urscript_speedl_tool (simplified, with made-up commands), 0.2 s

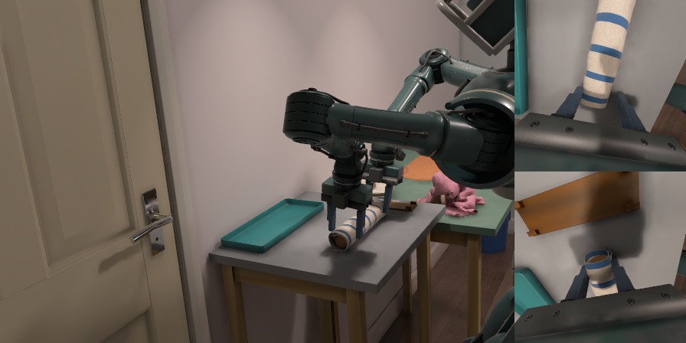R 275 536 1466, -15 99 -2, 83 11 -55, 39. L 163 520 1282, -6 99 15, 82 14 -55, 61. Base. Camera 570, -3 27 96, 100 10 0

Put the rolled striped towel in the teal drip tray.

right: speedl(in_tool([-0.001, -0.003, -0.003, -0.91, 0.00, 0.11]), a=5)
right: rq_move(191)
left: speedl(in_tool([0.002, 0.036, 0.023, 1.06, 0.01, 0.10]), a=5)
left: rq_move(114)
set_base([0.000, 0.000, 0.00])
